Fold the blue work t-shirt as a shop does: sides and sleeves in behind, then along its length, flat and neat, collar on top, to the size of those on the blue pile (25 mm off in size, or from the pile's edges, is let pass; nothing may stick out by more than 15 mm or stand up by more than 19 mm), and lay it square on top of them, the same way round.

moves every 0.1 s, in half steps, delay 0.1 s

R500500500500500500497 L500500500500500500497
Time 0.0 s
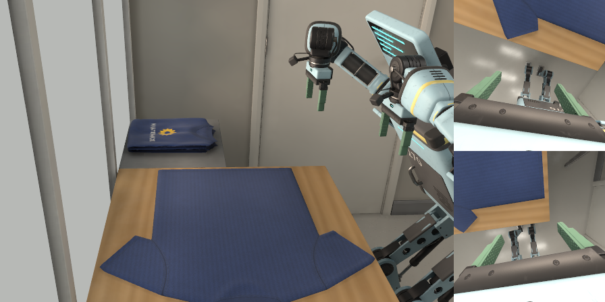C526 R575640629500600500484500599109e599609698 L617640554500600500485500599109e638610483

R499508502499500502500 L498508496499498502500
R496522505499500504493 L494522491499496504493
R492540507500502507500 L488538486498492506500
R491552508499502512493 L485552481496490509493
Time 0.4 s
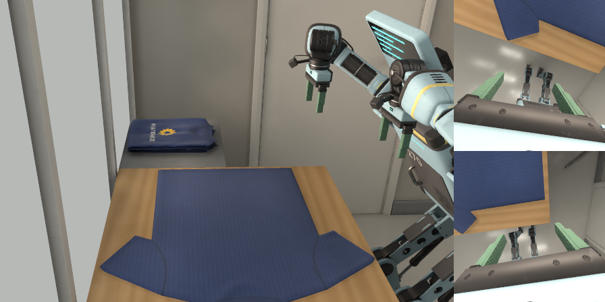C526 R575644629497600499485500599100e599612701 L616645552497600499481500598100e638612482

R490562510499502514500 L483562477494488511500
R489568511498502516492e504526528 L482568474496486512492
R486570512498502516500e504526528 L481570473496486512500
R487572513499502514492e503526525 L481570473495486514492
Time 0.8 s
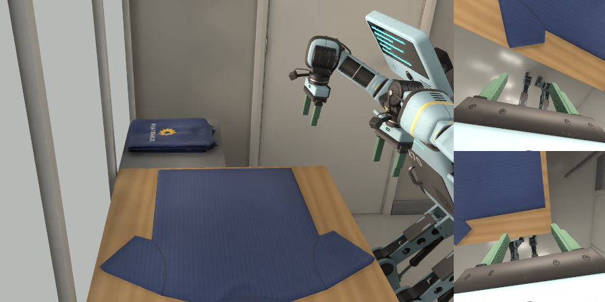C526 R572659632485599498486500599085e599618707 L612660547489599495471502596085e640619477

R487572513499502514500 L481570473495486514500
R489570511498502516493 L481568473496486512493
R487570510498502516500 L479568471496484512500e507530485
R486572512498502516492 L479570471493484512492e504528485
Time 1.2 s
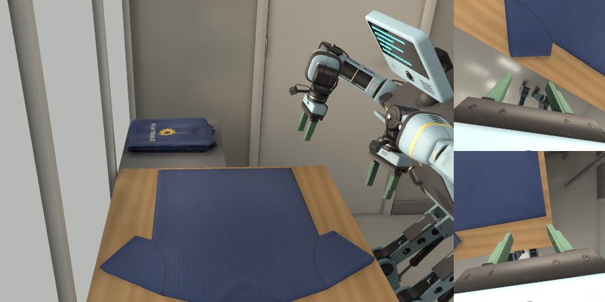C526 R569675634473596497488500599070e599625712 L607675540481597489460502592070e641627473

R487570513498502516500 L481570473495486514500e503530490
R489570511498502516493 L482570474496486512493
R489570511498502516500 L481568473496486512500
R489572511499502514493 L481570473495486514493
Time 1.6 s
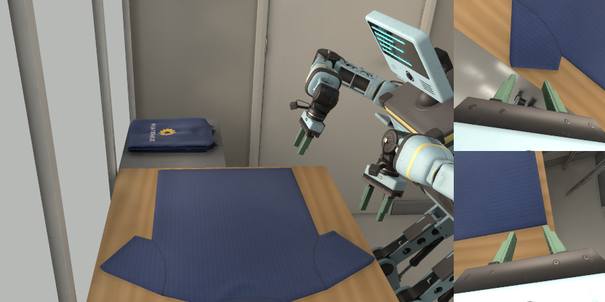C526 R566691637462592496490500599055e599633715 L603691534473595483450502587055e641634470

R489568511499502514500e498530509 L481566475495486514500
R489562511499502514497 L483562477494488511497
R491550508499502512500 L486550479496490509500
R492540507498502509500 L489538484497492508500
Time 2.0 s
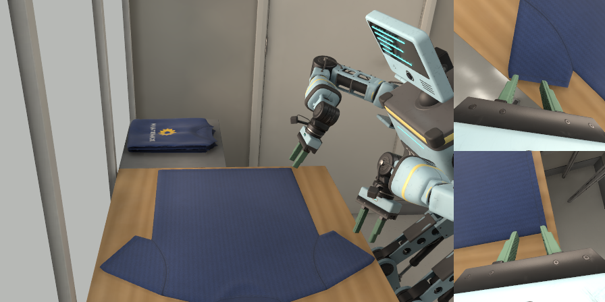C526 R563705639452588496492500600045e598640716 L599705529468591476442501581045e640642469

R496524505 L492522491
R499510502 L497508498
hold
hold
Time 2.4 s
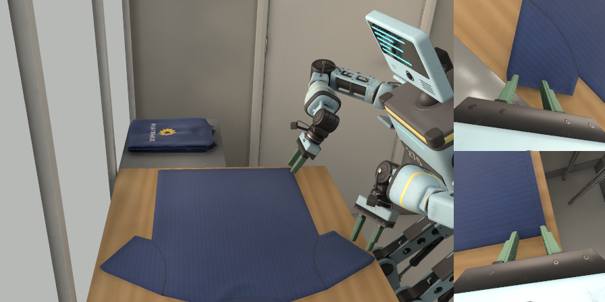C526 R563708640451587496492500600045e598642717 L598708528466591475441500580045e640644469

L500500500
R500502500 L498504499500498500500
R500506500499500502500 L498508499
R500510500 L498510499
R500510500 L498510499
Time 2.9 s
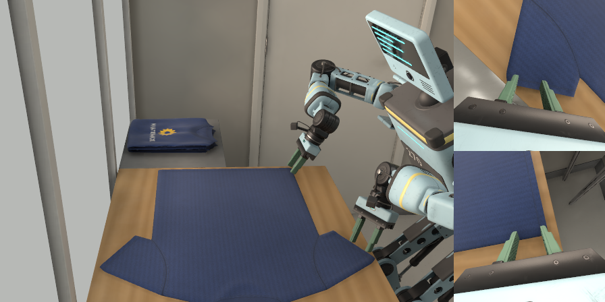C526 R563709640450587496492500600045e598643717 L598709527467591474440500580045e640645469

R500510500 L498510499
R500508500 L498510499500500503500
R500506500
R500502500 L500502500500500500500
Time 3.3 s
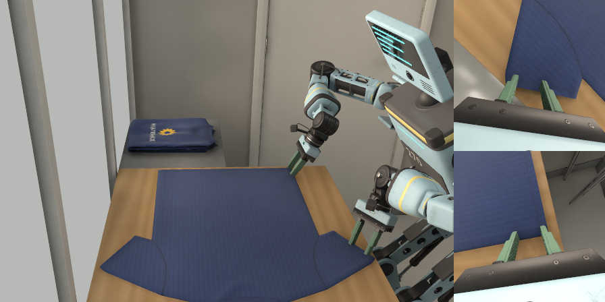C526 R563711640450587496492500600045e598644717 L598711527466590475440500580045e640646469

hold
hold
R500500500
R500504500 L500504500
R500506500 L500506500
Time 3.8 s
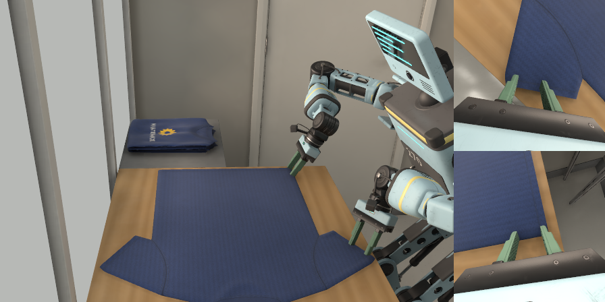C526 R563711640450587496492500600045e598644717 L598711527466590474440500580045e640647469

R500506500 L500506500
R500506500 L500506500
R500506500 L500506500
R500508500 L500506500
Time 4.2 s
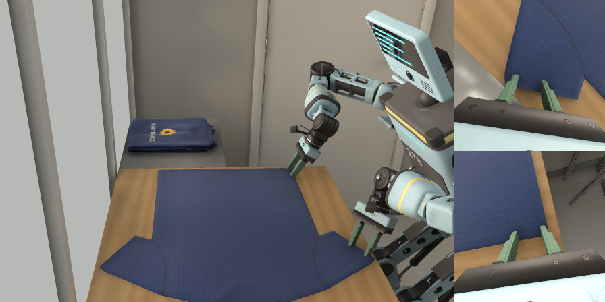C526 R563712640450586496492500600045e598645717 L598713527466590474440500580045e640647469

L500508500
hold
R500506500
hold
R500506500500500500500
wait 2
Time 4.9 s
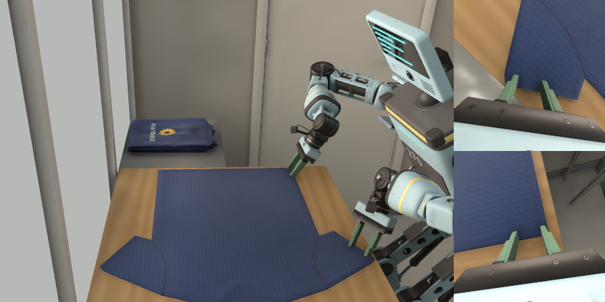C526 R563712640449586496492500600045e598645716 L598713527465590474440500580045e640647469

R500506500500500497495 L500508500501500498495
R498506499
R500506497500500500495 L500506500501500498496
R501506496
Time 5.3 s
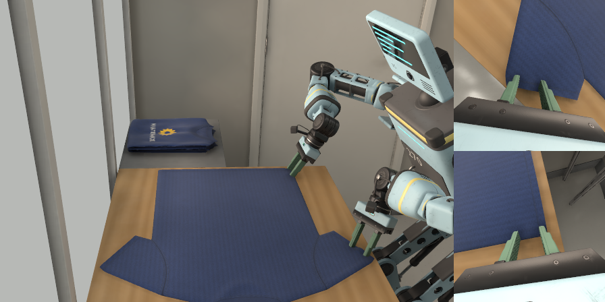C526 R562712640449586496492500600036e598645716 L598713527466590474440500580037e640647469

R501508496500498497496 L501506498500500500496
hold
R500506497500500500496 L500506500501500498496
R501506496
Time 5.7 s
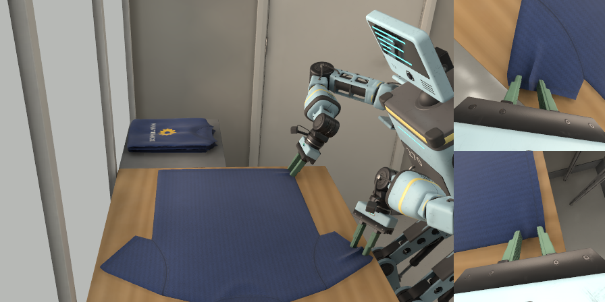C526 R562712639449586496491500600029e597645716 L598713527465590474440500580029e640647469

R501506496500500497496 L500508500500500500495
R501508496500500497500
R500508497501500498496 L501506498501500498496
R501506496
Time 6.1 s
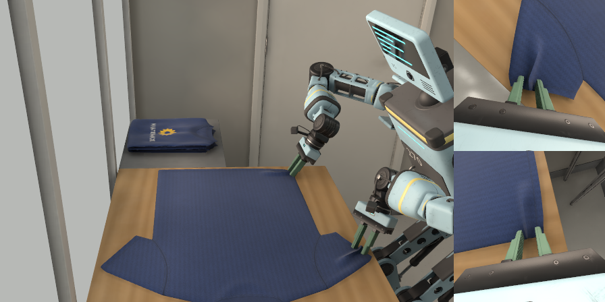C526 R562712638449586496492500600021e596645715 L598713527465590474440499580020e640647469

R501506496498500499495 L498506499501500498496
R500508497498500499500
R501508498501500498496 L500506500498500499495
R501506496
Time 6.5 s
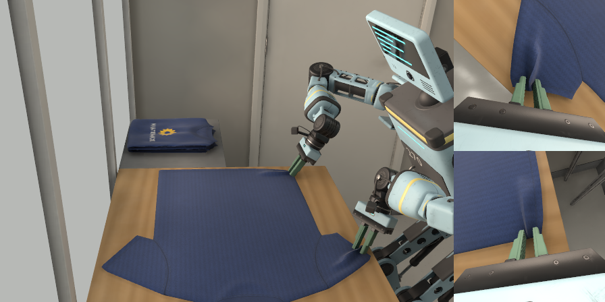C526 R563712637449586496491500600012e596645714 L598713527466590474440500580012e640647469

R501506496500500497494 L501508498501500498494
R501508496498500499494 L501508498501500498494
R501508496 L501506498
R500506497
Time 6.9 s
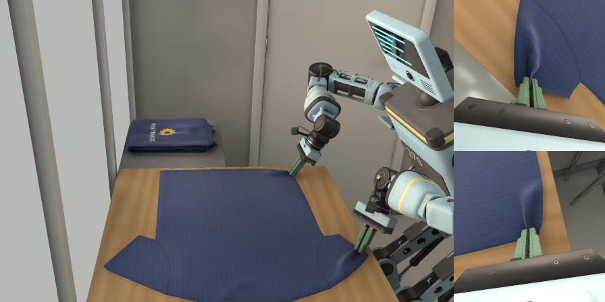C526 R563712637449586496491500600004e596645713 L598713527466590474440500580004e640647469

hold
hold
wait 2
R500502500501500496500 L500498500502502497500
R500498500502500491500 L498488499504506495500
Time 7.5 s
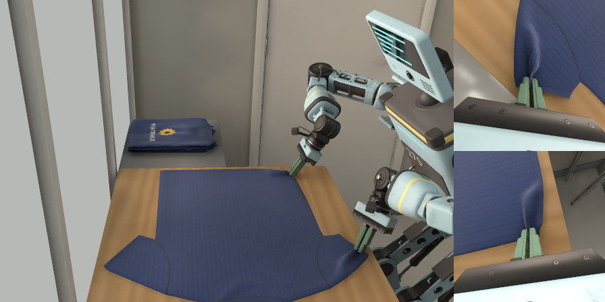C526 R563712636450586496491500600004e595645713 L598713527466591475440500580004e640647469

R497492500501502488500 L496474499503510492500
R496484499500502487500 L494464498504512491500
R494480501501500486500 L491458498506512489500
R494480501501500486500 L487456500507512488500
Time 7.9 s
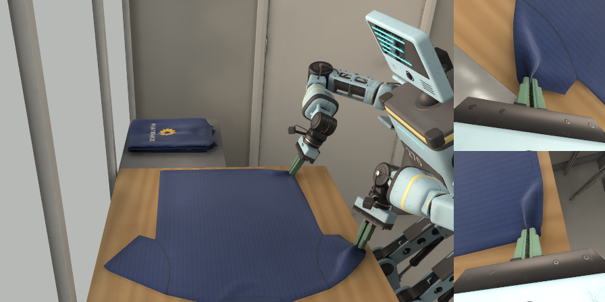C526 R562710636458590497492500600004e595642713 L597706527470593480446500584004e644644467

R493482500501500486500 L483458499507512488500
R490482500501500486500 L478458499506512489500
R487482500501500486500 L476460499504512491500
R488482499503500487500 L474464498504512491500e495480506
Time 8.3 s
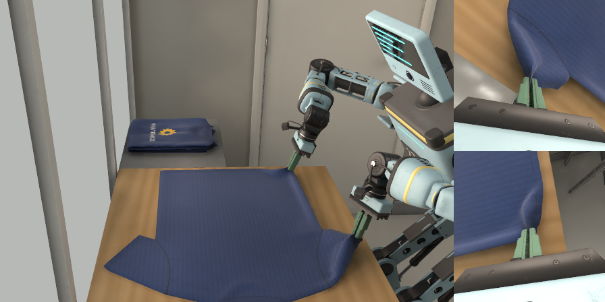C526 R560705636468595497492500600004e595640712 L593697527476596488455500589004e645640467

R487484500501500488500 L471466498504512491500e495478506
R486486499500500487500e496492492 L468466498504512488500
R484488501501500486500 L468468498504512488500
R481484498501500488500 L464468498504512491500
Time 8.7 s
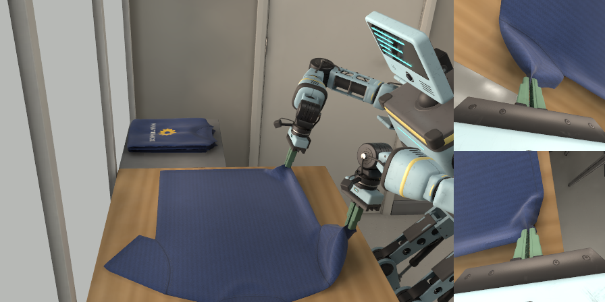C526 R557702636478597498492500600004e594637709 L586689527483598493463500593004e642635469

R484490498501502488500 L464476495503512490500
R483488499501500488500 L461476498502512491500
R482490501501500488500 L461478498502510491500
R481492498501500488500 L458480498503510490500
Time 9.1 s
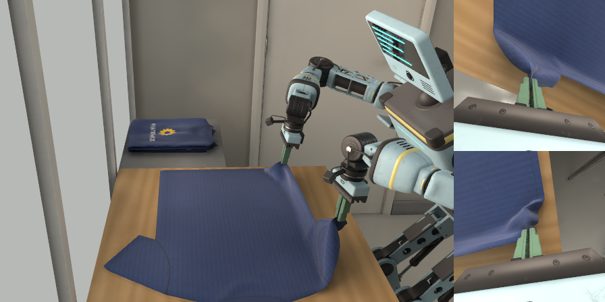C526 R554699636487599499492500600004e592637706 L578683526490599497472500596004e637634473

R481492498501500488500 L457482497503510490500
R481492498501500488500 L457484497502510491500
R480494500501500488500 L457486497502510491500
R480494500501500488500 L457488497502512491500
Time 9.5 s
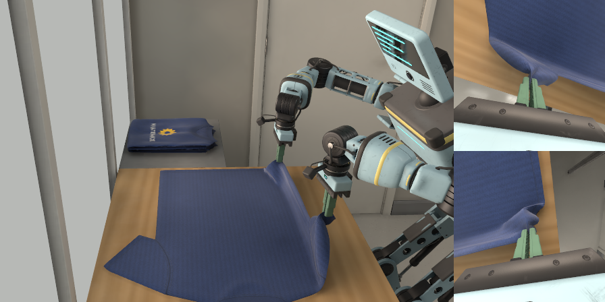C526 R550697635496600500492500600004e590637702 L569679525498600499479500598004e630633479

R480496500500500490500 L455490496502512491500
R480498497500500490500 L455492496502510491500
R478498499501500488500 L454496498500510490500
R478500499501500488500 L454498498500510490500
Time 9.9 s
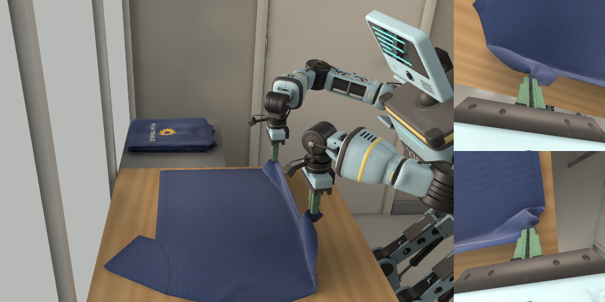C526 R545696635505600500492500600004e587638697 L559677524505600501488500599004e621633487

R480500500501500488500 L454500498499510492500
R480500500501500488500 L454502498499510492500
R480500500500500490500 L457502497499510492500
R483502499502500491500 L461502498500510493500
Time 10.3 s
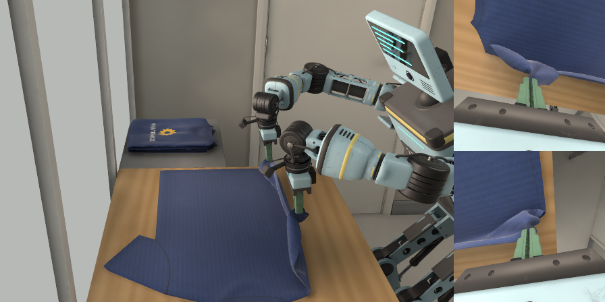C526 R541696635514599501492500600004e585639691 L549677524513599500495500600004e613634499

R487502497500500493500 L468502498500508493500
R490500500501500496500 L477504497499506494500
R494500501500500497500 L488502499
hold
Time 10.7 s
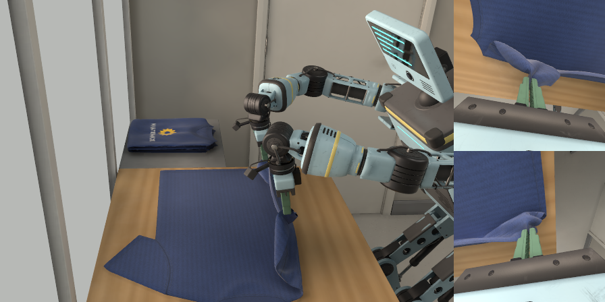C526 R538696634519598501492500600004e583640687 L542678523518598500501500600004e608635509

hold
hold
R500500500
hold
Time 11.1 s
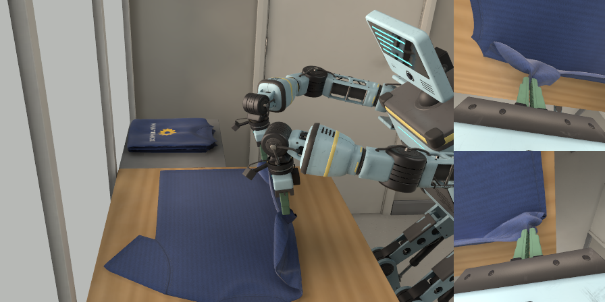C526 R538697634519598501492501600004e583640687 L543678523518598499501500600004e608635508

hold
hold
hold
hold
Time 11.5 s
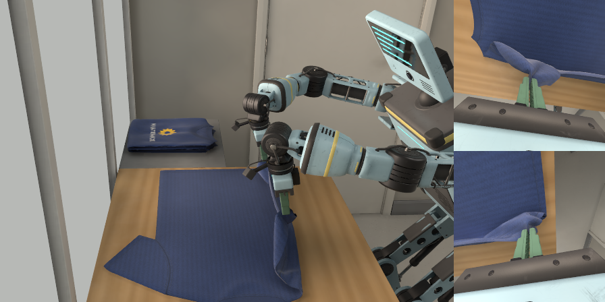C526 R538697634519598501492501600004e583640687 L543678523518598499501500600004e608635508

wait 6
R502500501 L503500500 B501500500
R504500501 L507500500 B503500500
R509500502 L509500502 B505501499
R512500501501500498500 L512500501e511490483 B506501499
R514500501 L517500501 B508501498
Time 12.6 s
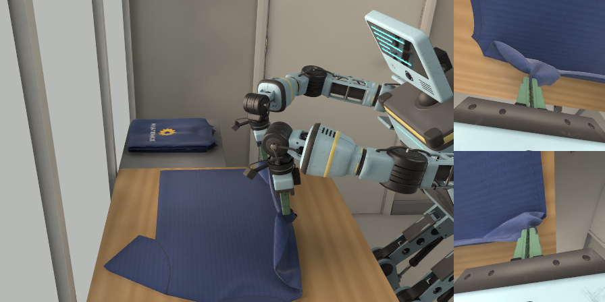C526 R538697635519598501492500600004e582640688 L543678523518598499501500600004e607634505

R519500502 L522500501 B510501498
R520500503 L522502504 B511502498
R522500501 L523500503501498498500 B512502498
R524500501500498500500 L529500502 B513502498
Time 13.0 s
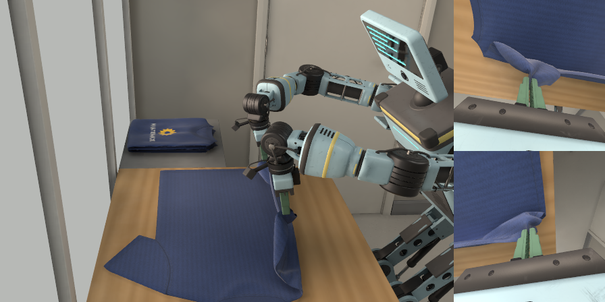C526 R538697635520598501493500600004e579640691 L542678523518598499502501600004e605633498

R526500502 L532500502 B514502498
R528500503 L533500503 B515502498
R529500502e511490519 L533500503500498500500 B516502497
R529500502e509490517 L532500504 B516502497
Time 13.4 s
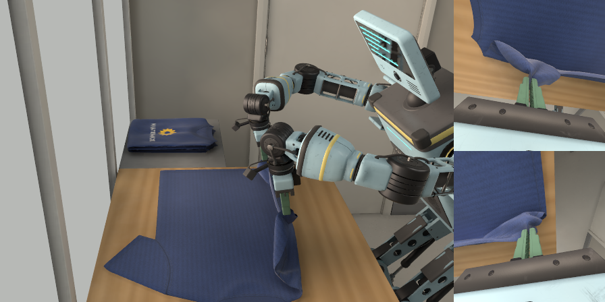C526 R538697634519598501492500600004e575639694 L543678523518598500501500600004e602633490

R530500503500498500500e509492517 L532498504 B516502497
R529500505 L533498503 B515502498
R528498503 L533500503 B515502498
R528500503 L530500503500498500500 B515502497
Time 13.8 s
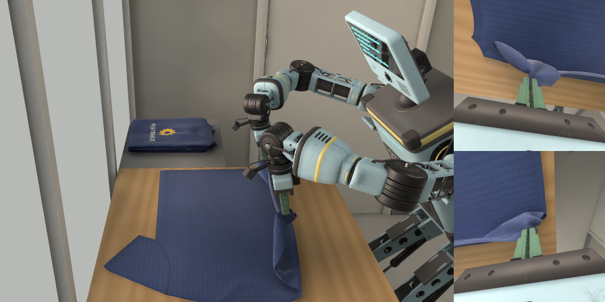C526 R538697634519598502492500600004e571637697 L543678523518598500501500600004e599634483

R523500503 L526500502e515494484 B513501497
R522500501498498499500 L526500502e515496484 B512501498
R523498503 L526498502e514496485 B511502499
R519500502 L522500501 B510502498
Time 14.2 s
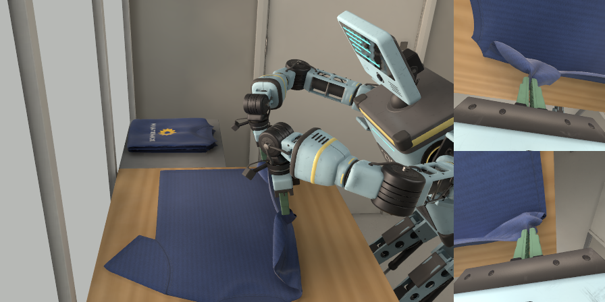C526 R538696635519598501492501600004e568637699 L543678523517598499501500600004e596633479

R513500500 L517500501 B508501498
R512500501 L513500503 B506500499
R509500502 L510500503 B505500500
R506500502
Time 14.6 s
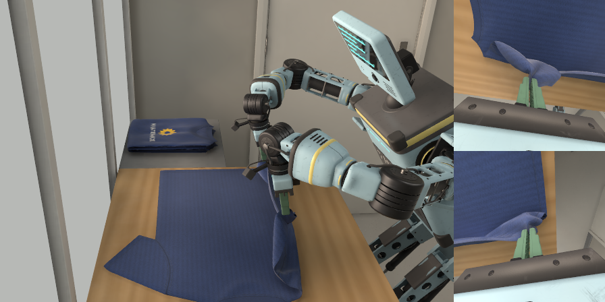C526 R538697634520598501492501600004e566637700 L542678523518598499502500600004e594633477

L501500498
R503500500 L503500500 B501501499
R504498501 L504498501500498500500
R503500500 L504500501 B502500500
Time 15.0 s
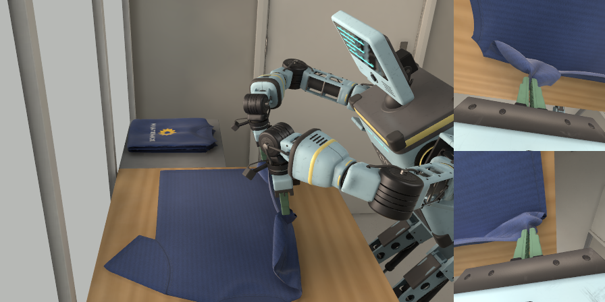C526 R538697634519598501493501600004e566637700 L543678523518598499501500600004e594633476

R504500501 L507500500 B503500500
R509500502 L509500502 B505501499
R510500500502498501500 L510500500 B505501499
R510500500 L510500500 B506501499
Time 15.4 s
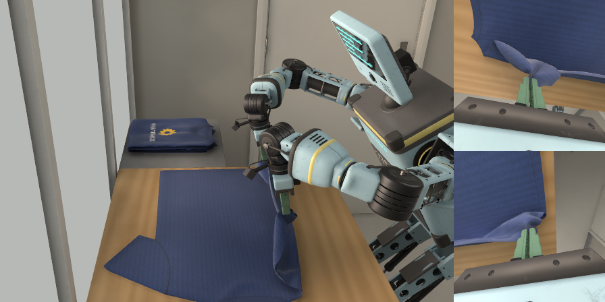C526 R538696634519598501493501600004e565637701 L543678523518598500501500600004e593633475

R512500501 L513500503 B507501499
R513500503 L516500502 B507501499
R514500501 L517500501 B508501499
R516498502 L517500501 B508501498
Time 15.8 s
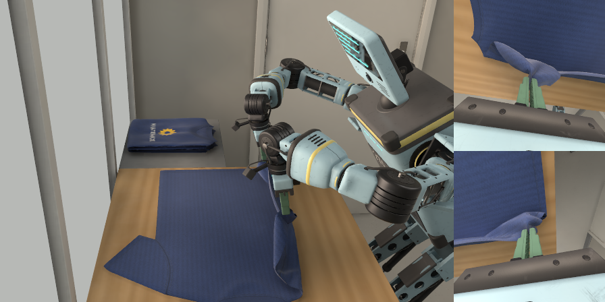C526 R538697634519598502492500600004e563637701 L543678523518598500501500600004e591633473

R516500502 L519500502 B509501498
R516500502 L520500503 B509501499
R519500502500498497500 L520500503500498500500 B510501499
R519500502 L522500501 B510501498
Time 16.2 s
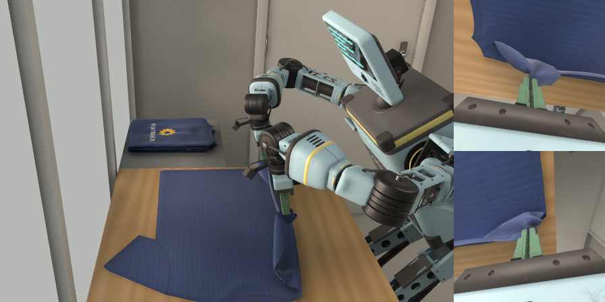C526 R538696634519598502492500600004e561637703 L543678523518598499501500600004e588633470

R519500502 L522500501 B510501498
R519500502 L522500501 B510502498
R519500502 L522500501 B511502498
R520500500 L522500501 B511501498
